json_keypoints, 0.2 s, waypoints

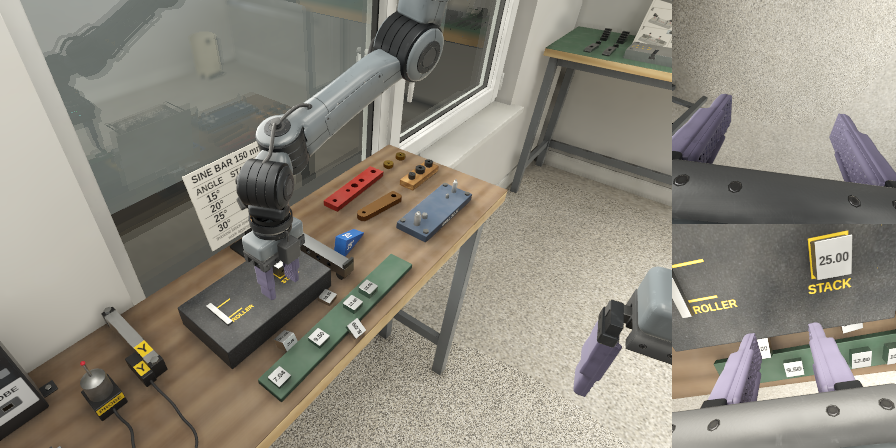R 381 -403 99, 1 2 -100, -98 22 0, 46. L 516 87 318, 0 0 -100, 0 100 0, 94. Base. Camera 809 -60 667, -69 -37 -63, -47 89 -1
{"right": {"points": [379.8, -405.5, 219.0, 413.4, -410.1, 99.2, 348.7, -395.4, 98.9]}, "left": {"points": [515.7, 87.2, 437.5, 515.7, 144.2, 317.6, 515.7, 30.2, 317.5]}, "base": [0.0, 0.0, 0.000]}

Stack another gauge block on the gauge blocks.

{"right": {"points": [430.7, -370.8, 195.0, 464.6, -373.9, 75.2, 399.8, -359.8, 74.9]}, "left": {"points": [515.9, 87.3, 437.6, 515.9, 144.3, 317.6, 516.0, 30.3, 317.6]}, "base": [-0.4, -0.3, 0.000]}
